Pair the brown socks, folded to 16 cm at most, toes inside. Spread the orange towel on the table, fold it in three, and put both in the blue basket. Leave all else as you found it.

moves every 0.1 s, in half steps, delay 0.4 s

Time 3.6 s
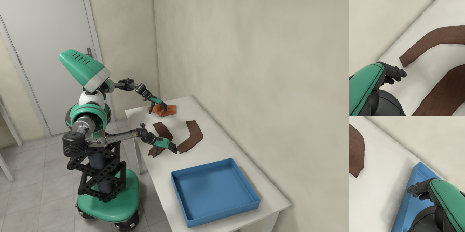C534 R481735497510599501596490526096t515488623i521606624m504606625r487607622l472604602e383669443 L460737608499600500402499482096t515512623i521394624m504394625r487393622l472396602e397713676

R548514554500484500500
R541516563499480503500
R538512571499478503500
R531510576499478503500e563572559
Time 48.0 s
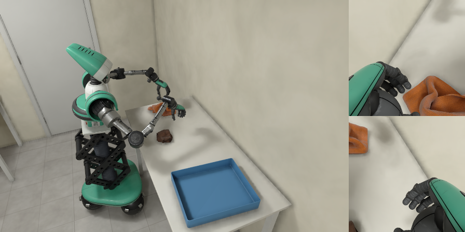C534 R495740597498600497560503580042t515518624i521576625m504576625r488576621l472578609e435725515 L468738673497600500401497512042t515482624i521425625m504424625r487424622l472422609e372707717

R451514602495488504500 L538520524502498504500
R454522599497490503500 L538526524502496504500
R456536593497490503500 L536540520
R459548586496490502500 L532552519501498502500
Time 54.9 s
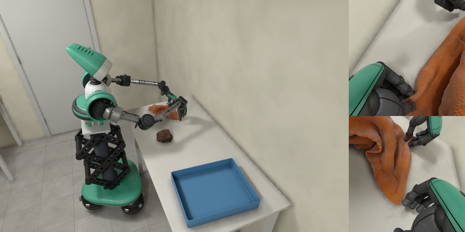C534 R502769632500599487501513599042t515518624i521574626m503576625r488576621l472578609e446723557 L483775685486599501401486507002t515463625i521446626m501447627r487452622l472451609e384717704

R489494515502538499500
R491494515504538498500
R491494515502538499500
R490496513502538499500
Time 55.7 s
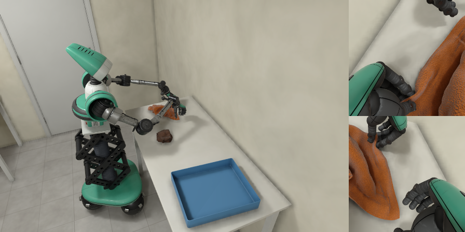C534 R498766638496599491552510585042t515518624i521576625m503576625r488576621l472578609e443729552 L483775685486599501401486507002t515463625i521446626m501447627r487452622l472451609e384717704

R494498511502526499500
R496496506500518500500
R497500503
hold
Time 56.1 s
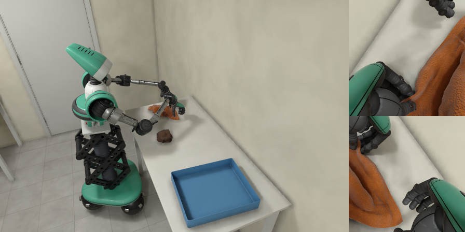C534 R496765641494600494572509569042t515518624i521576625m503576625r488576621l472578609e441731554 L483775685486599501401486507002t515463625i521446626m501447627r487452622l472451609e384717704

hold
hold
hold
hold
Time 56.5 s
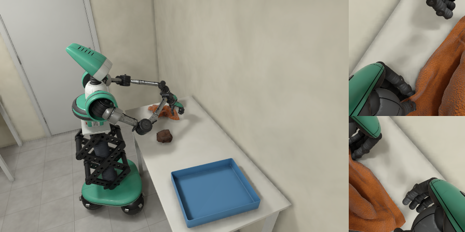C534 R495764642494600495581508558042t515518624i521576625m503576625r488576621l472578609e441731555 L483775685486599501401486507002t515463625i521446626m501447627r487452622l472451609e384717704

R503502501
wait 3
R502504506500496500500t500501500i500499500r500497500l501496500
R506508510500492500500t501511498i500494499m501497499
R510516513500490500500t500502500i500498500m501498500r500498500l500498500
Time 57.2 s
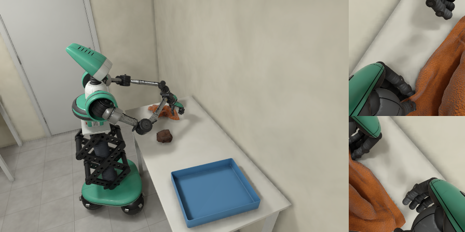C534 R495765642494600495581508559042t515518624i521576625m503576625r488576621l472578609e441731555 L483775685486599501401486507002t515463625i521446626m501447627r487452622l472451609e384717704

R510522513502488499500t500508499i500495499m500498500r500499500l500499500
R507532512502488499500t501519495i500489498m500494499
R506536510500490500500t500501500i500499500m500499500
R503532507t499492502i500504501
R502524504m500502501
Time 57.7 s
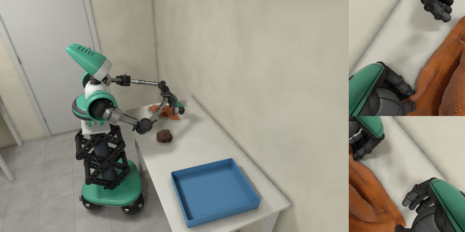C534 R496766644494600495578508562033t516524623i521572625m504574625r488574621l473575609e441731557 L483775685486599501401486507002t515463625i521446626m501447627r487452622l472451609e384717704

R500520500
R502518499t500498500
R503512501
R502508499500500500500
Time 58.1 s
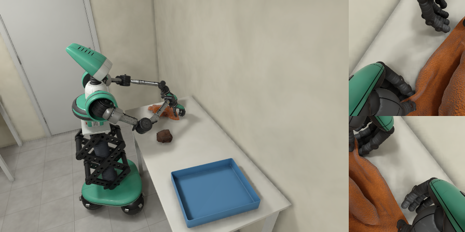C534 R497772646494600494574508567027t515528623i521569625m504572625r488573621l473575609e440732559 L483775685486599501401486507002t515463625i521446626m501447627r487452622l472451609e384717704

hold
hold
R499508498t501506500i500497500m500495500r500495500l500495500
R498508496
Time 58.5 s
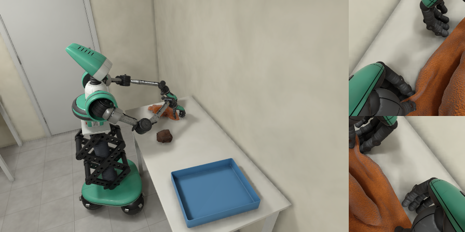C534 R497775646495600495574507567035t514521625i521571625m504572625r488573621l473575609e440732559 L483775685486599501401486507002t515463625i521446626m501447627r487452622l472451609e384717704

R496508495497500503500i500496500r500495500l500495500
R495508493t500505500i500496500m500495500r500495500l500495500
R495508493t500505500i500496500r500495500l500495500
R495508493t500504500i500496500m500495500r500495500l500495500
R495508493497500503500t500505500i500496500m500495500r500495500l500495500
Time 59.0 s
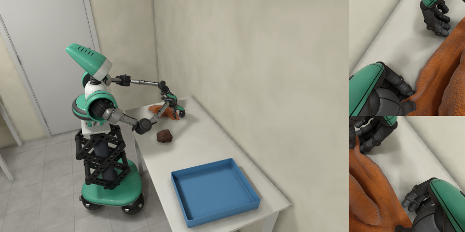C534 R497775646495600495574507567030t515524625i521570625m504568625r488569621l472571609e440733558 L483775685486599501401486507002t515463625i521446626m501447627r487452622l472451609e384717704

R495508493t500504500i500496500m500495500r500495500l500494500
R495508493t500504500i500496500m500495500r500495500l500494500
R493508494496500502500t500505500i500496500m500495500r500495500l500494500
R493508494t500505500i500496500m500494500r500495500l500494500
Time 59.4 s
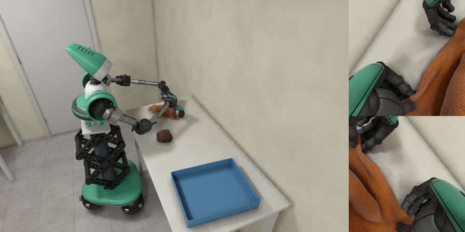C534 R496775645494600495573508567020t515529625i521566625m504563625r488564621l472565609e440733558 L483775685486599501401486507002t515463625i521446626m501447627r487452622l472451609e384717704

R493508494497500503500t500505500i500495500m500494499r500495500l500494500
R495508493t499505500i500495500m500493499r500495500l501494500
R495508493t499505500i500494500m500493499r500495500l501495500
Rt499506500i500494500m500493499r500495500
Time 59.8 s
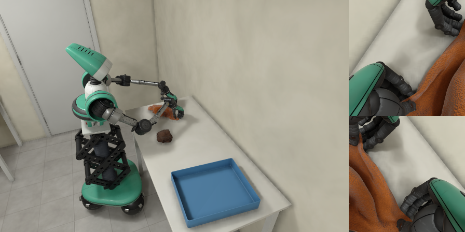C534 R495775644493600494573509567011t515535624i521562625m504558626r488558622l472558609e440733557 L483775685486599501401486507002t515463625i521446626m501447627r487452622l472451609e384717704

R498508494496502502500t499505500i500493500m500497499r500495500
Rt499502499i500491499r500497500
Rt499504498i500492498m501496498
Rt500522492i499487495m501490496
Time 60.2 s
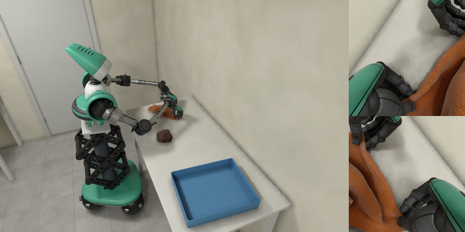C534 R494775644492599493573510568003t516539625i521558626m504555627r488551622l472551610e439733556 L483775685486599501401486507002t515463625i521446626m501447627r487452622l472451609e384717704

R500510496t503539481i498479490m501486493
Rt505550470i497473486m501484491
hold
Rt507536475
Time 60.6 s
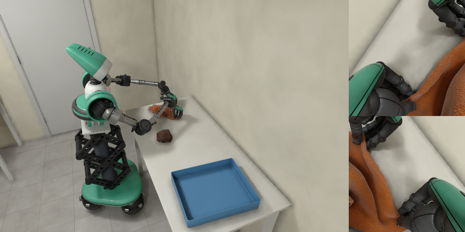C534 R494775644492599492573511567002t516537626i521554627m504554627r487548622l473549610e440733557 L483775685486599501401486507002t515463625i521446626m501447627r487452622l472451609e384717704

hold
hold
R501502497500500500500 L501500502499498498500
R503492497502500499500 L503492503498498496500
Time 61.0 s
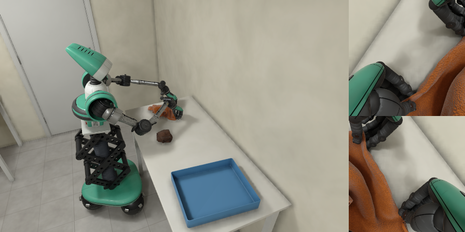C534 R494775643492599492573511567000t515552622i522552626m504547624r487547622l473549610e439733557 L483775685486599501401486507002t515463625i521446626m501447627r487452622l472451609e384717704

R508480499505500496500t506534477 L506478504500500494500
R513464499506500493500 L509464505500500489500m504516491
R513448501507500491500t506534476 L512446504500498485500
R516438502511500489500 L512436504500498483500
R520426502514498486500 L516424502499498481500
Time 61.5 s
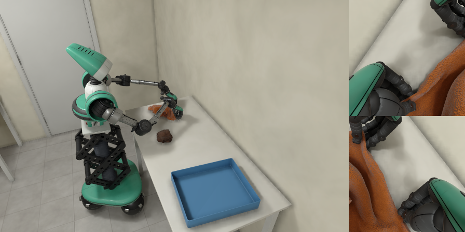C534 R494774643492599493573510567000t515552622i523553626m505547624r487547622l473549610e440733556 L484774685487599501401487507002t515463625i521446626m501447627r487452622l472451609e384717705

R525416503516498485500 L517418506498498479500
R528406504515498483500t502510495i497488495m500499499r500504500l500504500 L522406506499498477500m500518490
R530400505517500482500t501506496i498491497m499500500 L525398507500498474500e495474515
R532396504518500482500t500503497i499492498m499501501 L526394507500498474500e498472512
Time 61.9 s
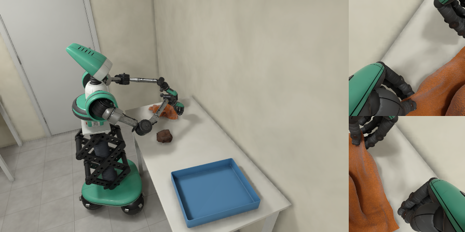C534 R498764644499600499574501567000t515552622i523553626m505547624r487547622l473549610e441732554 L486763686497600501400497506002t516463625i521446626m506447627r487452622l472451609e382716707

R535396505518500482500t500502497i500493498 L529396508498498475500e501474508
R537398506517500482500t499498499i500495499m499503502 L529398508498500475500
R540400508517498482500t499496500i500498499m499504502 L532400509500498474500
R542402507517498482500 L534400510501498476500
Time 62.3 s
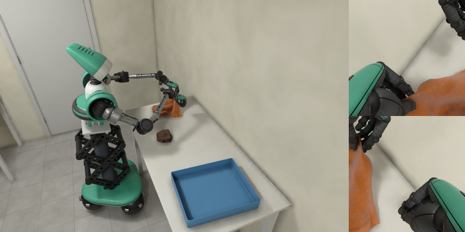C534 R504745645511599511572485567000t515550622i522555627m504547624r487550622l473552609e443728552 L492744687514599500401514504002t515462625i521445626m503447627r487452622l472451609e380712710

R542402507517500482500t499498500 L536400509499498477500
R544404508515500483500e516458513 L538402508499498477500
R547402509516500485500t499499500i500501500 L538404508499498477500
R549402508516500485500 L539402510499498477500
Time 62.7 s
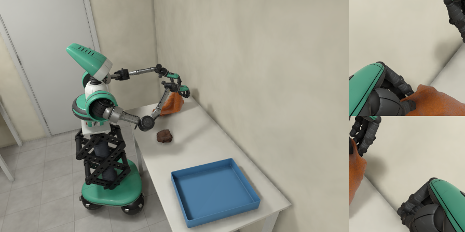C534 R512724647523595522569468565000t515546621i523552626m504546624r487551622l473553610e446723553 L499724689531595500405531503001t515462624i521445626m503446627r487452622l472451609e381707711

R547404509516500485500t498498499 L539404510499498477500t507454473i497529486m503519490
R549404508515500483500m499505502 L541404511499498477500
R547406509515500483500 L541406509500498478500i497530485e528462480
R546410507515500483500i501502501 L536410509500498478500t506454472m503520489e527460481
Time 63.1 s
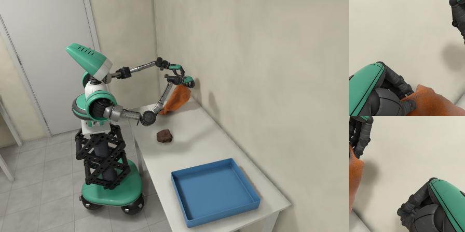C534 R522704649533589532565454561000t515546621i523551626m504546624r487551622l473553610e449715556 L507704690545589500411545502001t515462624i521445627m502446628r487452622l472451609e386702709

R542416507514500486500 L533416508501498480500i497531485
R536424505512500487500t500501500 L531426507501498482500
R530438505511500489500t501508497i500498499m500498499 L526436507500498485500
R526450505510500492500t503523489i498488494m500493496 L521450504499498487500
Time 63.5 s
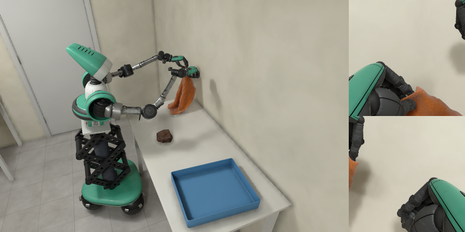C534 R532685651542581541559442556000t512543621i522549625m503551626r487551622l473553610e452705561 L516685693558581500419558501001t515461625i522444627m503446628r487452622l472451609e392695705

R519458505508500493500t505535478i497481489m501489494 L517460504500500489500
R514470503t504528484i497487493m502491495 L512470502501500491500i497532484
R509480501503500497500t502514492i499495497m502493497 L506478504
R504490500t502503499i503500500m502495498 L503488501
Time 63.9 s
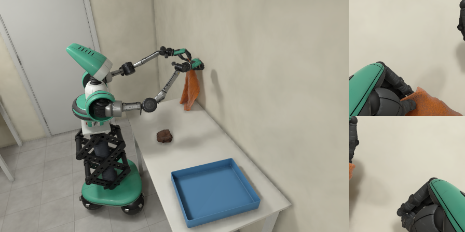C534 R540671653548574547553433552000t513545620i523549625m502551626r487551622l473553610e452696566 L523670694567574500426567500001t515461625i521444627m502446628r487452622l472451609e397688700

R502494499t501495503i505505502m502496499 L500494500499500498500
Rt499487506i502509502m501499500 L500500500
hold
Ri501507502m501499499
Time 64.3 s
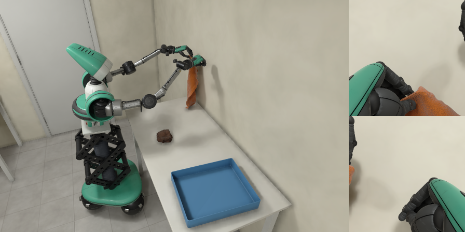C534 R542665653550572549551430550000t512556616i521544623m501551626r487551622l473553610e452691569 L525665695570571500429570500001t515461625i522444627m502446628r487452622l472451609e399685697

Rt498489504
Rt497489504i502505503
R498498496
Ri502505502
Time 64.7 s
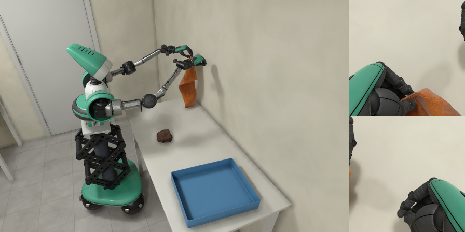C534 R543665653550571549551430550000t513553618i523548623m502551626r487551622l473553610e452690570 L525664695571571500429571500001t515461625i522444627m502446628r487452622l472451609e399685696

Rt496489503i502505502
hold
hold
hold
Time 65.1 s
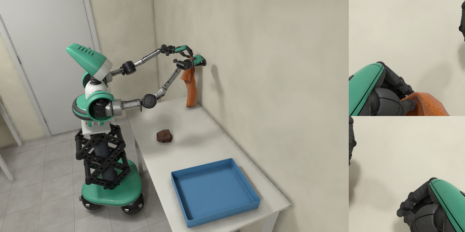C534 R542665653550571549551430550000t513553618i524549625m503551626r487551622l473553610e452690569 L525665695571571500429571500001t515461625i522444627m502446628r487452622l472451609e399685696

hold
Rm501500500
Ri499499500
Ri498498499
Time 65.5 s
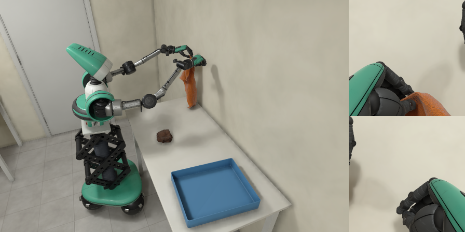C534 R543665653550571549551430550000t514549619i526554626m503549625r487551622l473553610e452690569 L525665695571571500429571500001t515461625i522444627m502446628r487452622l472451609e399685696

hold
hold
Rt495495502
hold
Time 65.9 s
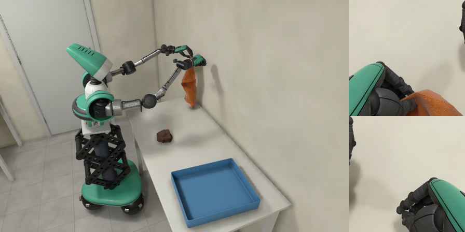C534 R543665653550571549551430550000t514548619i525554627m504549625r487551622l473553610e452690569 L525665695571571500429571500001t515461625i522444627m502446628r487452622l472451609e399685696

hold
hold
hold
hold
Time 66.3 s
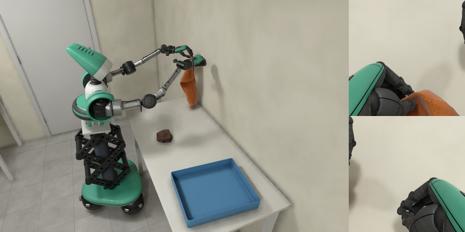C534 R543665653550571549551430550000t514548619i524553626m504549625r487551622l473553610e452690569 L525665695571571500429571500001t515461625i522444627m502446628r487452622l472451609e399685696

Ri499498499
hold
hold
hold
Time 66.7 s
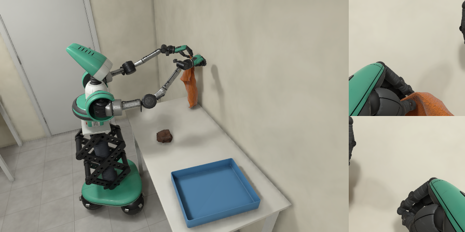C534 R543665653550571549551430550000t514548619i524553626m504549625r487551622l473553610e452690569 L525665695571571500429571500001t515461625i522444627m502446628r487452622l472451609e399685696

hold
hold
hold
hold
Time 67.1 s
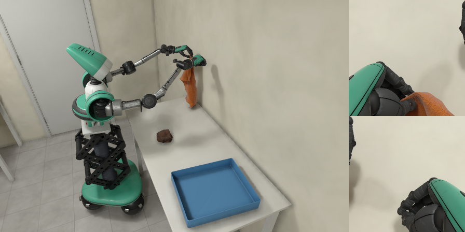C534 R543665653550571549551430550000t514548619i524553626m504549625r487551622l473553610e452690569 L525665695571571500429571500001t515461625i522444627m502446628r487452622l472451609e399685696

hold
hold
hold
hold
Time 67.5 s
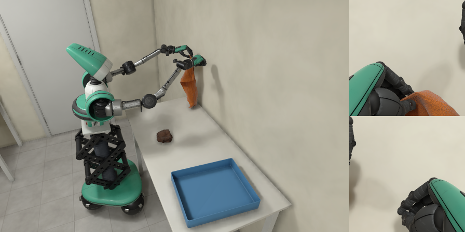C534 R543665653550571549551430550000t514548619i524553626m504549625r487551622l473553610e452690569 L525665695571571500429571500001t515461625i522444627m502446628r487452622l472451609e399685696

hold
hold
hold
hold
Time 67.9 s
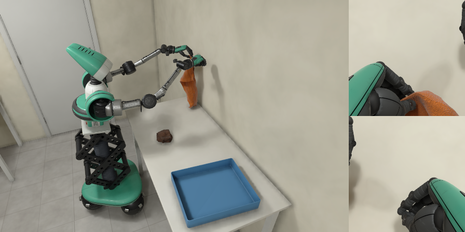C534 R543665653550571549551430550000t514548619i524553626m504549625r487551622l473553610e452690569 L525665695571571500429571500001t515461625i522444627m502446628r487452622l472451609e399685696

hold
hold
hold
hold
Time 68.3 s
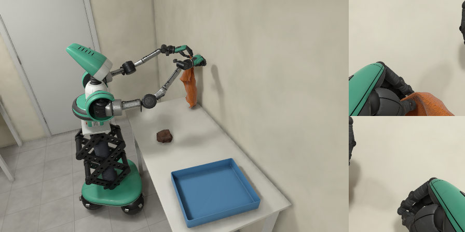C534 R543665653550571549551430550000t514548619i524553626m504549625r487551622l473553610e452690569 L525665695571571500429571500001t515461625i522444627m502446628r487452622l472451609e399685696

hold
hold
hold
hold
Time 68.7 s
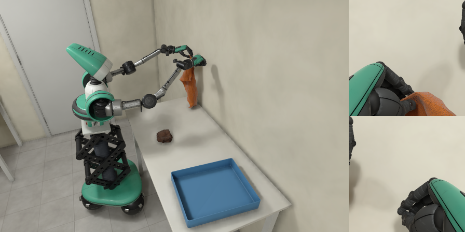C534 R543665653550571549551430550000t514548619i524553626m504549625r487551622l473553610e452690569 L525665695571571500429571500001t515461625i522444627m502446628r487452622l472451609e399685696

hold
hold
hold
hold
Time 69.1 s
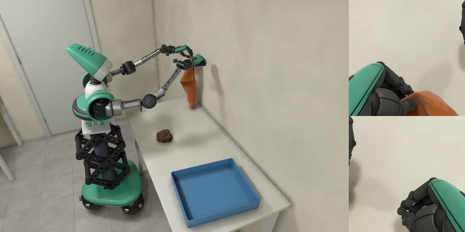C534 R543665653550571549551430550000t514548619i524553626m504549625r487551622l473553610e452690569 L525665695571571500429571500001t515461625i522444627m502446628r487452622l472451609e399685696

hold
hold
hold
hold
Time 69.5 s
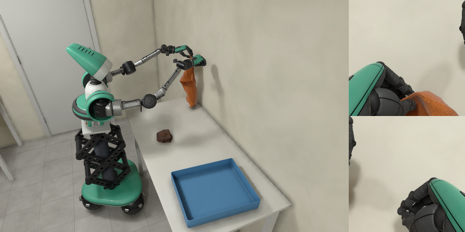C534 R543665653550571549551430550000t514548619i524553626m504549625r487551622l473553610e452690569 L525665695571571500429571500001t515461625i522444627m502446628r487452622l472451609e399685696

Ri500499500
hold
Rt495494503
R495502498501500502500t495485504i501505501m499509501r499508501l498508501 L497498497
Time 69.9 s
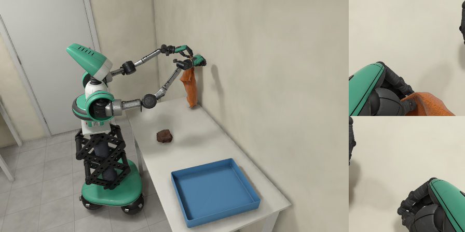C534 R543665653550571549551430550000t514548619i524553626m504549625r487551622l473553610e452690569 L525665695571571500429571500001t515461625i522444627m502446628r487452622l472451609e399685696

R490504497503502503500t495469505i501520502m499523503r499519501l498519502 L494498496
R484508493505502507500t495460503i501526501m498531501r500530500l500529500 L489496494
R479512491506502510500t500470500i499524499m501521499r501522499l501524499 L485494489
R473518487509504516500t502485499i498516498m501515498 L479494487
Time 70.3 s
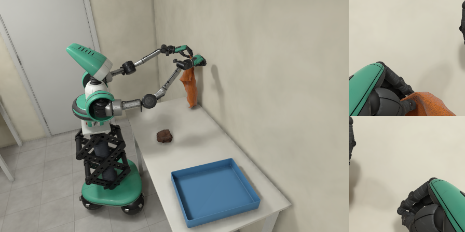C534 R542665653550571549551430550000t514548620i524553626m504549625r487551622l473553610e452690569 L525665695571571500429571500001t515461625i522444627m502446628r487452622l472451609e399685696

R467520483510504520500i497508499r500507499l501506499 L477494486
R462524481514506523500t502500500i498503499 L472494483
R455528479515506526500 L468492479
R450534477517506530500t502501501r500501500e495548467 L462492476
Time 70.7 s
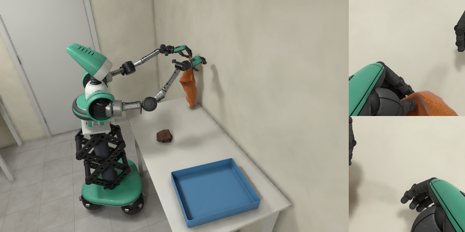C534 R539667652547572551556431546056t510508624i524580627m503578626r487580622l472583610e452694567 L523664693571571500429571500001t515461625i522444627m502446628r487452622l472451609e398686698

R445536477517506532500t502501501 L462492475
R444538473518506534500 L462492475
R444538473518506534500t501501500i499499500 L460492475
R445538475518506534500 L459490474e480502519
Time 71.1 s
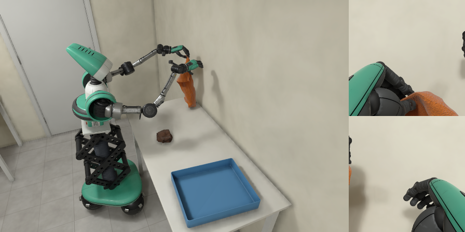C534 R531672648537574556569437537062t512507623i522585626m503584626r487585621l472586610e452703562 L517663690571571500429571499001t515461625i522444627m502446628r487452622l472451609e395688702

R445538475518508534500t501501500 L460492475e480500519
R444538473518508534500 L460490475
R444540473518506534500 L461492473
R445540475518506534500 L461490473
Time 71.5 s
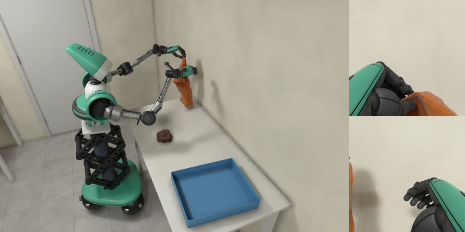C534 R519680643524572565583450525061t514508624i521585625m503584626r487585621l472586610e450714556 L509662685571571500429571499001t515461625i522444627m502446628r487452622l472451609e391691706

R445540475517506532500 L461492473
R447538476517506530500 L462492476
R450534479516506528500 L466492479
R458530482513504527500 L471492482
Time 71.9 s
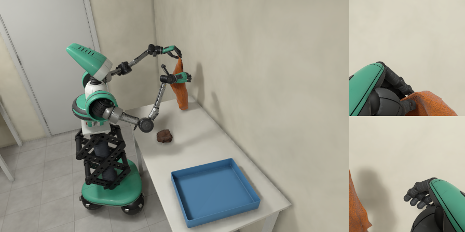C534 R508688638512567573593467515060t515509624i521584625m503584626r487585621l472586610e445724552 L501660680571571500429571499001t515461625i522444627m502446628r487452622l472451609e387691709

R464526485512504523500 L474494485
R471520486509502518500 L479496487
R474516489508502514500 L482496488
R482512492505502511500 L487496490
